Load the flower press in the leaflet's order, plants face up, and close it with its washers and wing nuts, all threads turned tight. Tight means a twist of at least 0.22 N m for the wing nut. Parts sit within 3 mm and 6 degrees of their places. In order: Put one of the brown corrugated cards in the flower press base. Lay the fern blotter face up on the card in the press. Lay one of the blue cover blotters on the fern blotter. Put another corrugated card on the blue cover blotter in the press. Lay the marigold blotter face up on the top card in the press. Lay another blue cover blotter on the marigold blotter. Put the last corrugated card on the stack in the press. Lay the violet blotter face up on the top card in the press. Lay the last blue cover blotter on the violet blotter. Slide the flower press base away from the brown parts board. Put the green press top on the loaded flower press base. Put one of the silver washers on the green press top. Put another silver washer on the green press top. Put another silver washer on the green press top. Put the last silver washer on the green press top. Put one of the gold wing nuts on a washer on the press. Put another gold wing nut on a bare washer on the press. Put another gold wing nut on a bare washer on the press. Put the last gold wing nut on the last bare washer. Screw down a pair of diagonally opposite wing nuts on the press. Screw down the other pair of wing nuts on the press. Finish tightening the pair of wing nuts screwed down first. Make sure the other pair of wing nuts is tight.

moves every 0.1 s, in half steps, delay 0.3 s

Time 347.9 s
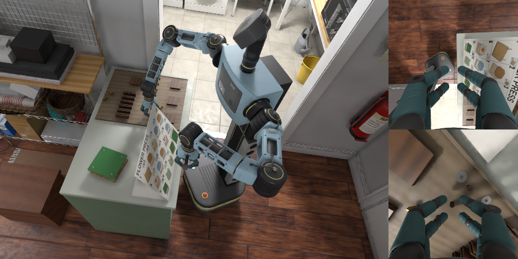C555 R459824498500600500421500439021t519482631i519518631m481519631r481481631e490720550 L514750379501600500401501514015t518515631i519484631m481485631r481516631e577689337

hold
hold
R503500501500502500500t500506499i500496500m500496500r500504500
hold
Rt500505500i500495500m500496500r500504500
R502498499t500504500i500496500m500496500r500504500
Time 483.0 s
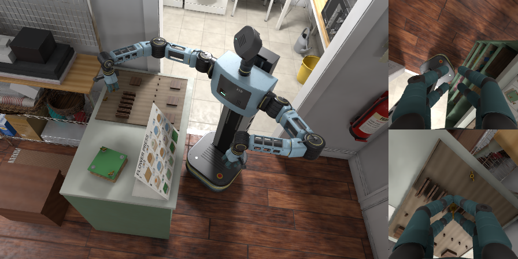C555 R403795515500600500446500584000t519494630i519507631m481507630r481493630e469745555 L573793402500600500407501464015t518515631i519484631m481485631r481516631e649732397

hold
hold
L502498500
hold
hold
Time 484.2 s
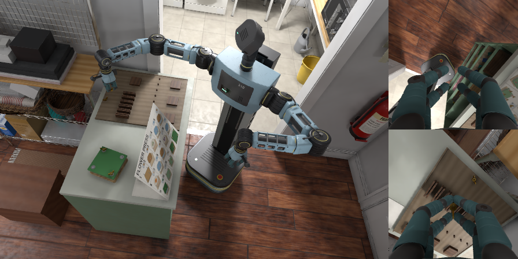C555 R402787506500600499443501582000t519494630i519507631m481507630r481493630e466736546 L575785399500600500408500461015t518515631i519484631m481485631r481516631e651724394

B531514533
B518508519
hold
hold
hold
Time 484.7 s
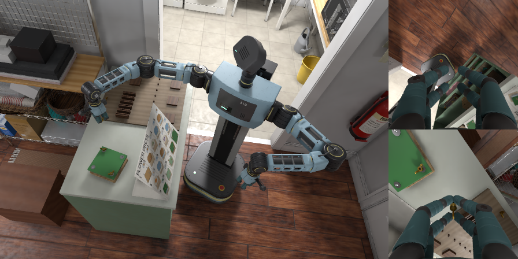C555 R400788452500600501431500573000t519494630i519507631m481507630r481493630e458736505 L587786372500600501415501447015t518515631i519484631m481485631r481516631e664724382

hold
hold
hold
hold
hold
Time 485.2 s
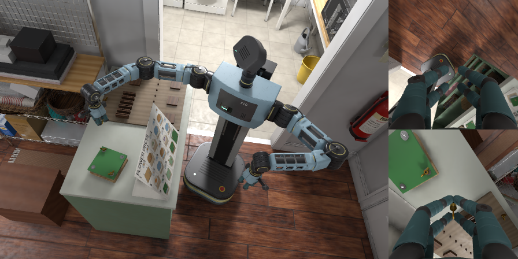C555 R401787451500600500431500572000t519494630i519507631m481507630r481493630e457736502 L588785373500600500416500446015t518515631i519484631m481485631r481516631e664724381

hold
hold
hold
hold
hold
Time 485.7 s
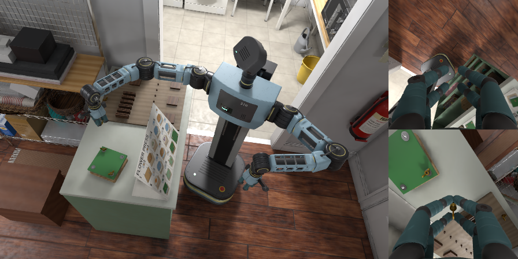C555 R401787450500600500431500572000t519494630i519507631m481507630r481493630e457736502 L589785372500600500416500446015t518515631i519484631m481485631r481516631e664724381

R512504493500498500500
R522512479500496500500
R542526454500490500500
R561540430500484500500
R578552412500480500500
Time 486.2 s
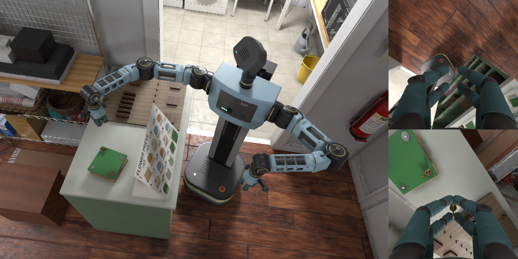C555 R401788450500600500431500572000t519494630i519507631m481507630r481493630e457736502 L588785372500600500416501446015t518515631i519484631m481485631r481516631e664724381

R587560402500478500500
R590560400498478499500
R587558402498478499500
R583554409498478499500
R572548418498482499500
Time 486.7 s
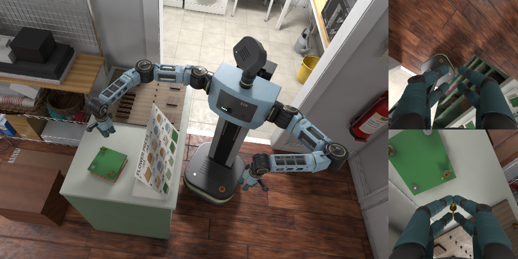C555 R412796436500600501424499565000t519494630i519507631m481507630r481493630e457739498 L588785372500600500416501446015t518515631i519484631m481485631r481516631e664724381

R557538437498486499500
R541526457498490499500
R525514478
hold
hold
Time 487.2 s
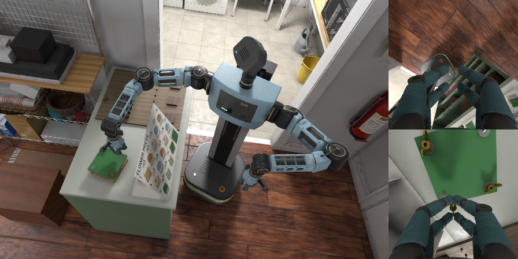C555 R426806420500600501416500554000t519494630i519507631m481507630r481493630e457742488 L588785372500600500416501446015t518515631i519484631m481485631r481516631e664724381

hold
R502498501i501484492m501486493r501513494
hold
hold
hold
hold
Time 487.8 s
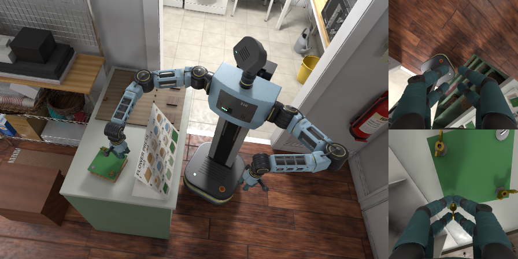C555 R430809416500600500414500551000t519494630i519507631m481507630r481493630e457743487 L589785372500600500416501446015t518515631i519484631m481485631r481516631e664724381

R499498502
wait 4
R502502501
R502506501
R502510501
R502512501
R502512501499500502500
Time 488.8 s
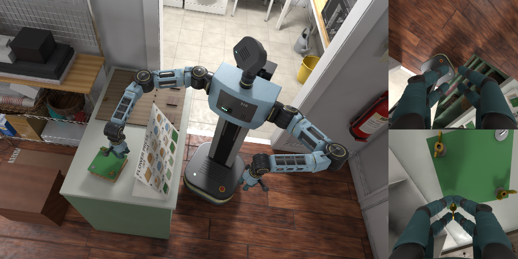C555 R429809416500600500414500551000t519494630i519507631m481507630r481493630e457743487 L589785372500600500416501446015t518515631i519484631m481485631r481516631e664724381

R502512501
R502512501
R501512502
hold
hold
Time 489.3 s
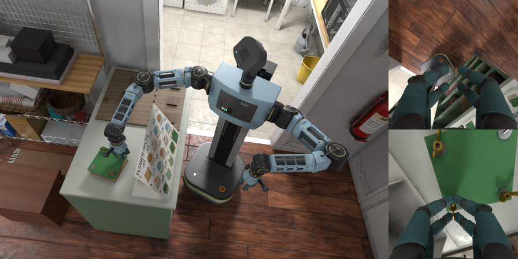C555 R429811415500600500414500552000t519494630i519507631m481507630r481493630e458744486 L589785372500600500416501446015t518515631i519484631m481485631r481516631e664724381

hold
R502498501
hold
hold
R502498501500520500500
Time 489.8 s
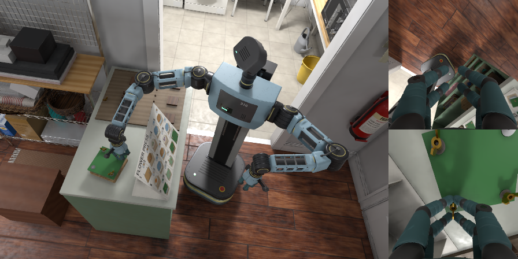C555 R429813416500600500414500552000t519494630i519506631m481507630r481492630e458744486 L589785372500600500416501446015t518515631i519484631m481485631r481516631e664724381

R500498500500544500500
R499498502500578500500t499510495i501484492m501486493r501513494e499494489
R499498502500606500500
R499498502500626500500
R501498504500634500500
R501498504500638500500
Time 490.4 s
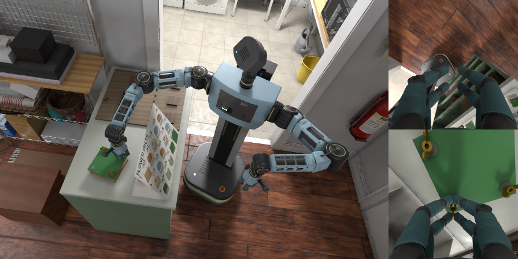C555 R429813416499600500426500567000t519494630i519506631m481507630r481493630e458744486 L589785372500600500416501446015t518515631i519484631m481485631r481516631e664724381

R501498504500638500500
R501498504500638500500
R503498505500636500500
R503498503500622500500
R503498503500600500500
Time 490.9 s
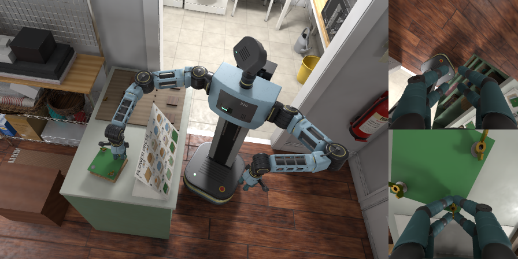C555 R429813416500600500505500600000t518494630i519506631m481507630r481493630e458744486 L589785372500600500416501446015t518515631i519484631m481485631r481516631e664724381

hold
R501498502500524500500t500508496i501488494m501489495r501510495
R501498502500502500500t500503499i500496498m500496499r500503499
Rt500499500i500501500m500501500r500499500
Rt500497500i500503500m500503500r500497500
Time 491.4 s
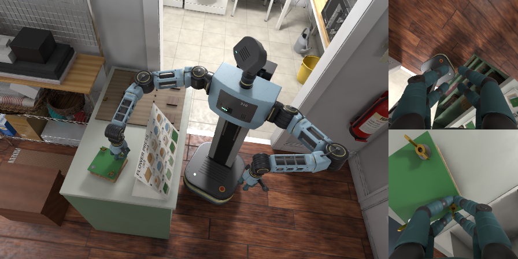C555 R429813416500600500573500569000t518494630i519506631m481507630r481493630e458744486 L589785372500600500416501446015t518515631i519484631m481485631r481516631e664724381

Rt500495500i500505500m500505500r500495500
R502492501t500490500i500510500m500510500r500490500
R501484502500498500500m500508500r500493500
R497466510500486500500i500506500m500505500
R492452521500470500500m500502500r500498500
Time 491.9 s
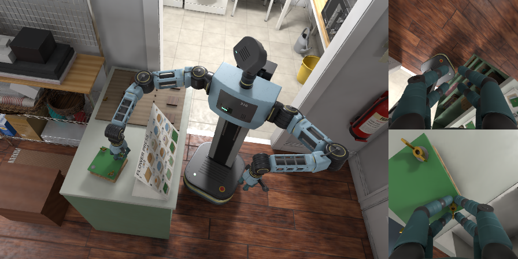C555 R429813416500600500573500568003t519491631i519510631m481510631r481490631e458744486 L589785372500600500416501446015t518515631i519484631m481485631r481516631e664724381

R480456542500438500500
R468468562500408500500
R461474574500386500500
R457468581500374500500
R458452584500370500500
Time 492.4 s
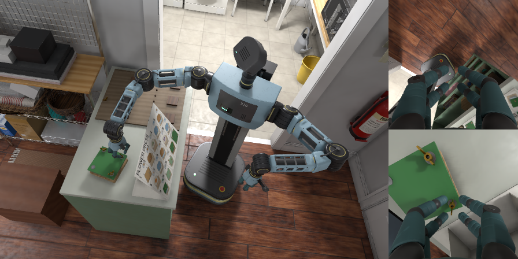C555 R428808418500600500566500575019t519482631i519518631m481517631r481482631e457742489 L589785372500600500416501446015t518515631i519484631m481485631r481516631e664724381

R458434584500370500500
R459422580500374500500
R463420575500384500500
R471432558500408500500
R480450542502434501500
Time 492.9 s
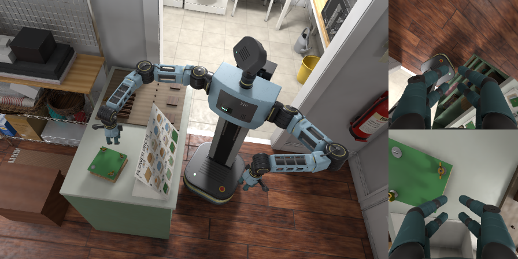C555 R419799434500600500486500599020t519482631i519518631m481518631r481482631e457740501 L588785372500600500416501446015t518515631i519484631m481485631r481516631e664724381

R489470524502462501500
hold
hold
hold
hold
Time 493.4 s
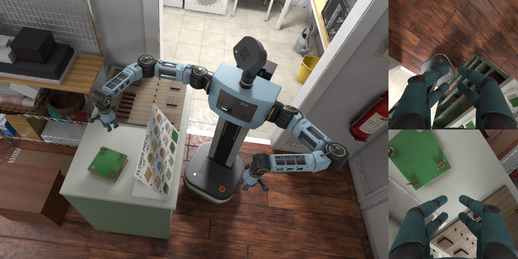C555 R413787445500600499432500574020t519482631i519518631m481518631r481482631e458738508 L588785372500600500416501446015t518515631i519484631m481485631r481516631e664724381

hold
B497499501
B487494504
R503498505 B473488509
B460483513
B451480516
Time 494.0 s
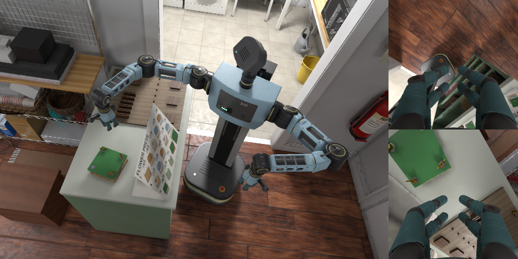C555 R413787445500600500430500572020t519482631i519518631m481518631r481482631e458738508 L589786372500600500416501446015t518515631i519484631m481485631r481516631e664724382

B448478517
B449478517
B454480516
B463484513
B476489508
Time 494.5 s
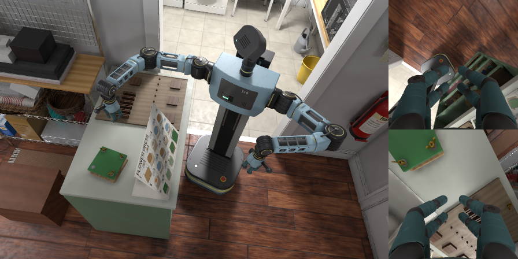C555 R417786459500600500427500569020t519482631i519518631m481518631r481482631e459737526 L595785393500600500418500443015t518515631i519484631m481485631r481516631e671724409

B490495503
hold
hold
hold
hold
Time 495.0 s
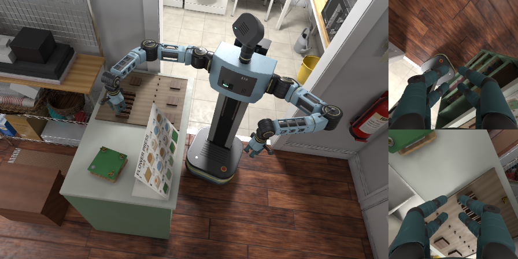C555 R419787473500600499424500565020t519482631i519518631m481518631r481482631e458738538 L600785416500600500421500439015t518515631i519484631m481485631r481516631e675725431

hold
hold
hold
hold
R502502501 L502504501
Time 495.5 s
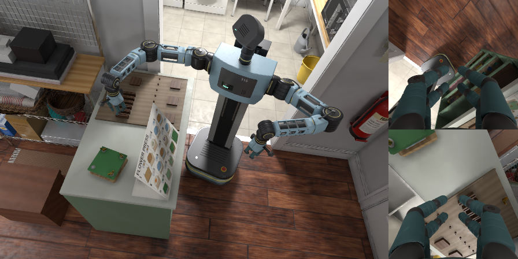C555 R419787472500600500424500565020t519482631i519518631m481518631r481482631e458738538 L600785415500600500421500439015t518515631i519484631m481485631r481516631e675724430

R503514503e501516498 L503516503e500516500
R503532503e501536498 L503534503e500536500
R504552501e499554497 L504552501e498554499
R502564501e499562497 L502564501e499562497
R502566501e501558498 L502566501e499560497
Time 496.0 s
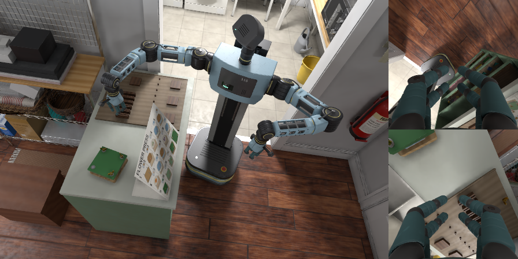C555 R419788472500600500424500565020t519482631i519518631m481518631r481482631e458738538 L600786414500600500421501439015t518515631i519484631m481485631r481516631e675725430

R502558501e501554498 L502560501e499554497
R501548503e501548498 L502550501e498548499
R503540503e499550497 L504542501e500548500
R502526501e500540496 L502528501e499538502
hold
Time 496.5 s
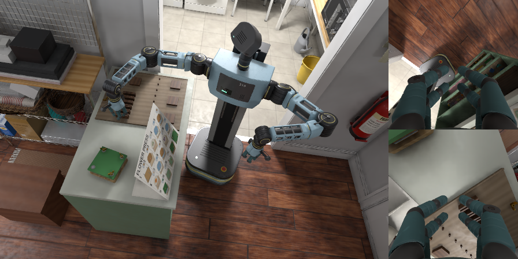C555 R419799472500600500424500565020t519482631i519518631m481518631r481482631e458749538 L600798414500600501421501439015t518515631i519484631m481485631r481516631e675736430

hold
hold
hold
hold
R486498527
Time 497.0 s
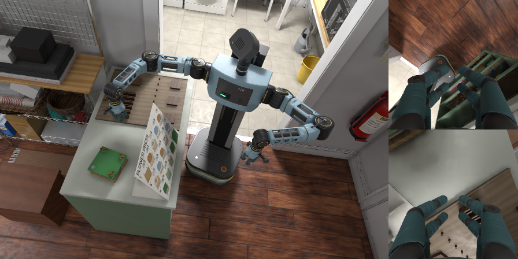C555 R419805472500600500424500565020t519482631i519518631m481518631r481482631e458755538 L600803414500600500421501439015t518515631i519484631m481485631r481516631e675742430

R466498556
R441498593
R423498621
R409498639
R405500646
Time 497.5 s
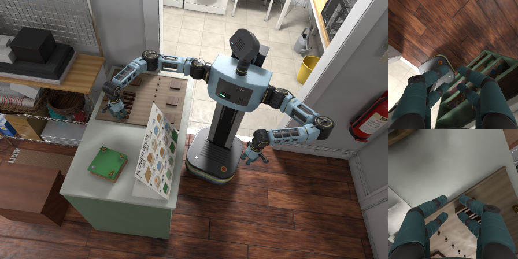C555 R416805477500600500424500565020t519482631i519518631m481518631r481482631e458755540 L600803414500600501421501439015t518515631i519484631m481485631r481516631e675742430

R407506645
R411512640
R421530626
R431546609
R447550585
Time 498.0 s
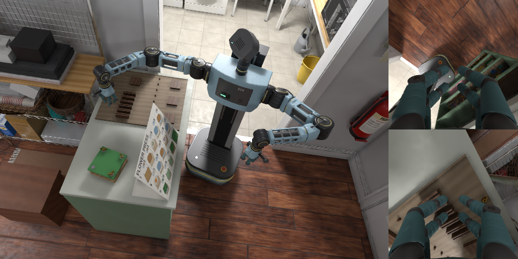C555 R399805500501600499424501565020t519482631i519518631m481518631r481482631e460755547 L600803414500600500421501439015t518515631i519484631m481485631r481516631e675742430

R463542559
R480526535
R491512518
hold
hold
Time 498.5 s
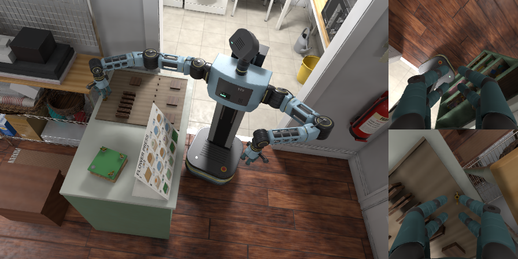C555 R386813521501600499424501565020t519482631i519518631m481518631r481482631e459757544 L600803414500600500421501439015t518515631i519484631m481485631r481516631e675742430

hold
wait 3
R504498500
hold
R504498500
hold
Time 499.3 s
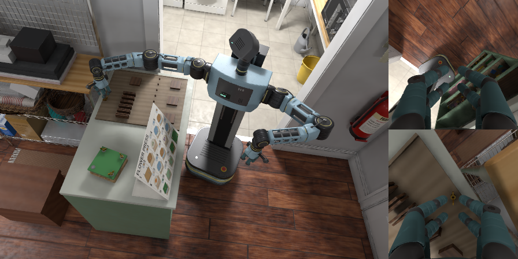C555 R385814523500600500424500565020t519482631i519518631m481518631r481482631e459757543 L600803414500600500421501439015t518515631i519484631m481485631r481516631e675742430

hold
R504500501500508500500t500499500m500501500
R506502502500518500500
R510506502500536500500
R514508503500550500500
R518512503500562500500
